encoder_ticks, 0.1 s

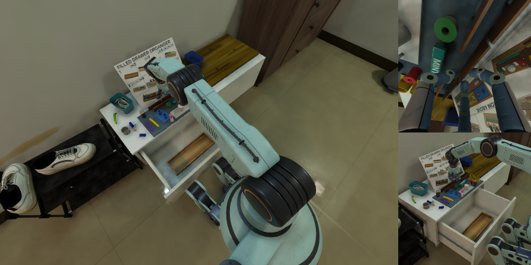R joints 8 67 40 -16 52 4, 697 -161 299, 10 -26 -96, 99 -3 11, 21, tips 0 -19 147, 16 9 147, -16 9 147. Torso joints 8. Base. Camera 71 167 1051, 34 -32 -89, -68 -73 0
2136,2811,2508,1866,2636,2099,21,0,-19,147,16,9,147,-16,9,147,8,0,0,2048

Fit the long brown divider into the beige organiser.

2136,2821,2501,1867,2632,2098,21,0,-19,147,16,9,147,-16,9,147,8,0,0,2048
